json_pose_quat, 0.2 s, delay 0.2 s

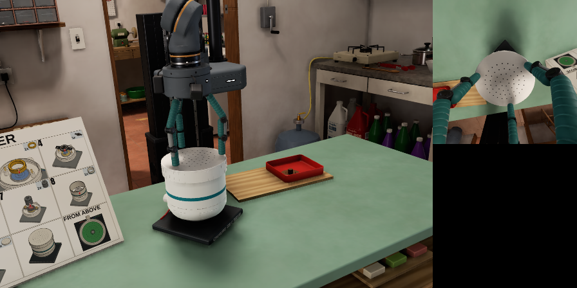R 590 -246 177, 0 0 -100, 50 -87 0, 114. Camera 1381 -589 499, -84 43 -33, 47 88 -6
{"arm": {"position": [0.590, -0.246, 0.177], "rotation": [0.000, -0.967, -0.257, 0.000], "gripper": 0.114}}

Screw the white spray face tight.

{"arm": {"position": [0.590, -0.246, 0.232], "rotation": [0.000, -0.966, -0.258, 0.000], "gripper": 0.128}}
